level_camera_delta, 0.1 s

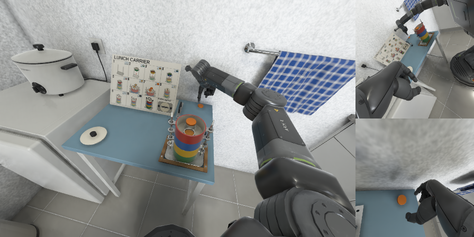R 192 393 648, -1 100 -1, 75 1 67, 36, tips 15 11 125, 15 82 125, 6 43 74, -10 40 67, -21 39 60. L -457 180 16, 1 100 0, -70 1 -72, 5, tips 15 -32 124, 15 -62 126, 6 -43 74, -10 -40 66, -22 -39 59. Base. Head -31 35. Camera 1282, 5 67 74, 100 -8 0

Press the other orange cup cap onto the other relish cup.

R506517524501516499499t499500500i500500500m500500500r500500499l500500500 L500500500500500500501t500500500i500500500m500500500r500500501l500501500 B500500500
